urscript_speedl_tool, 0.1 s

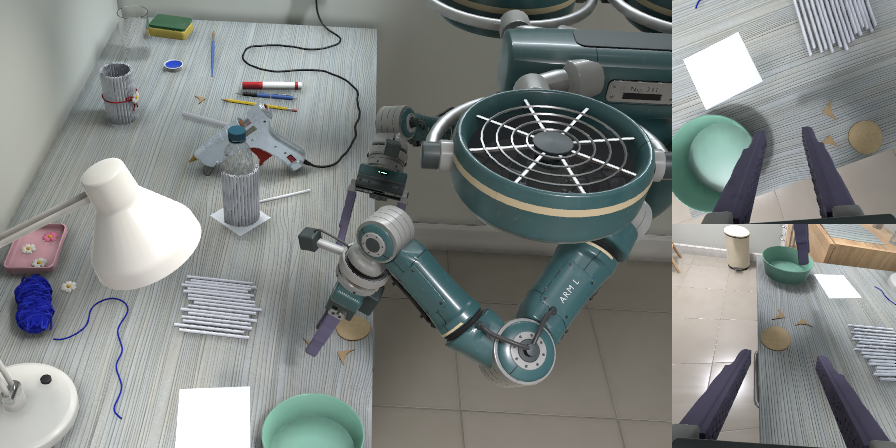R 77 925 1072, -23 56 -79, -97 -9 21, 70. L 6 905 852, -35 93 10, 30 1 95, 38. Camera 1014, 2 63 77, 100 -3 0

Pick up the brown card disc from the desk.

speedl(in_tool([0.039, -0.024, 0.211, -0.01, 0.00, 0.27]), a=5) # right
rq_move(32) # right
speedl(in_tool([0.025, -0.035, 0.056, 0.04, -0.44, -0.32]), a=5) # left
rq_move(134) # left
